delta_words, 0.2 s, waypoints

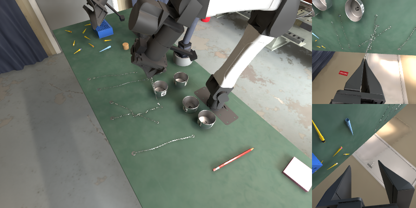R -302 482 870, -42 41 -81, 56 -58 -59, 75. L -19 401 422, -51 86 10, 11 17 -98, 2. Camera 593, 0 79 61, 100 0 0

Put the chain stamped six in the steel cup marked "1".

L right 17 up 17 away 18 tipaway 4 ccw 3 tipright 1 close 1
